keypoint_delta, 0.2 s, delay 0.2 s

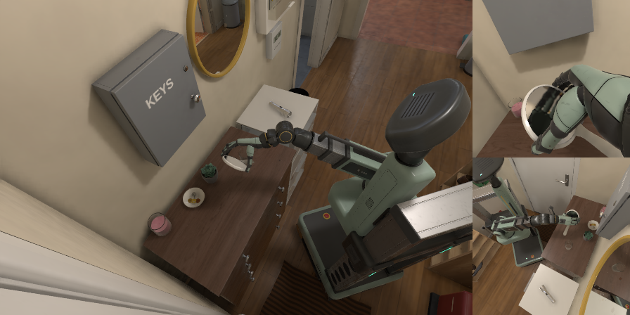R -90 826 560, -55 60 -58, -79 -14 59, 96, tips 15 -14 121, 21 108 123, 4 109 124, -13 106 121. Camera 1096, -8 81 57, 99 10 0

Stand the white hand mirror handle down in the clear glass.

R528509598454423472478425486t498518503i499488503m500492502r501494501
